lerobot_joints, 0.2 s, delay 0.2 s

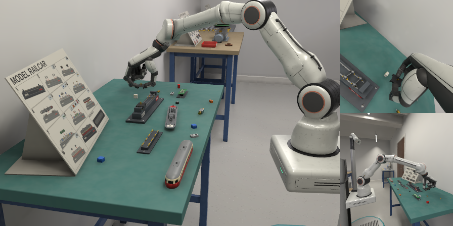R joints 38 38 69 16 53 -67, 712 -379 35, 0 0 -100, 100 -1 0, 10, tips 25 43 154, 25 88 156, 9 61 94, -14 58 84, -31 58 76. Torso joints 397. Base. Camera 486 1193 485, 6 -94 -34, -100 -6 0
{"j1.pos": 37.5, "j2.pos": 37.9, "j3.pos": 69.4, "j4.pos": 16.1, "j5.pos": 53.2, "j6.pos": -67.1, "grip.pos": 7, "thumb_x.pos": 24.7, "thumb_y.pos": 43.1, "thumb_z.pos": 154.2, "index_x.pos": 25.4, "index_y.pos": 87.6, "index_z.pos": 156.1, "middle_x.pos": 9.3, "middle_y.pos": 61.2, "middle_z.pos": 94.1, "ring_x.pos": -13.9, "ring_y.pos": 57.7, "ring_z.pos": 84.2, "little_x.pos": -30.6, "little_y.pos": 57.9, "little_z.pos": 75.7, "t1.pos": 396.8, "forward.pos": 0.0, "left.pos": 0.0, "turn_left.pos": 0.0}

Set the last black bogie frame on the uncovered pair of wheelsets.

{"j1.pos": 31.6, "j2.pos": 21.5, "j3.pos": 90.8, "j4.pos": 13.0, "j5.pos": 40.9, "j6.pos": -49.5, "grip.pos": 0, "thumb_x.pos": 25.5, "thumb_y.pos": 49.0, "thumb_z.pos": 152.1, "index_x.pos": 26.2, "index_y.pos": 81.9, "index_z.pos": 153.9, "middle_x.pos": 9.3, "middle_y.pos": 62.2, "middle_z.pos": 90.1, "ring_x.pos": -13.9, "ring_y.pos": 58.7, "ring_z.pos": 80.2, "little_x.pos": -30.6, "little_y.pos": 58.9, "little_z.pos": 72.8, "t1.pos": 396.7, "forward.pos": -0.1, "left.pos": 0.0, "turn_left.pos": 0.0}
